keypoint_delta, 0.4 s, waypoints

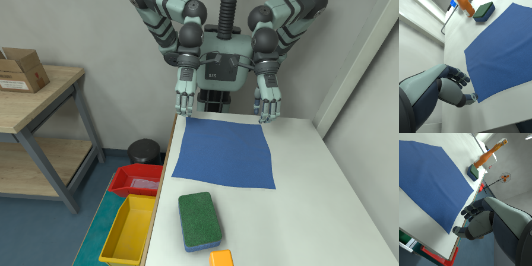R -13 340 500, -1 100 -1, -10 -1 -99, 30, tips 13 18 104, 18 61 105, 3 61 105, -10 61 102. L 196 335 478, 1 100 -2, -19 2 98, 29, tips 13 -19 104, 18 -60 105, 3 -61 105, -10 -61 102. Camera 757, 4 65 76, 100 -6 0

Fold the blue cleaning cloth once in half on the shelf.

R511505501500499495501499504t500500500i500501500m500501500r500500500 L498511502498500505500500496t500500500i500499500m500500500r500500500
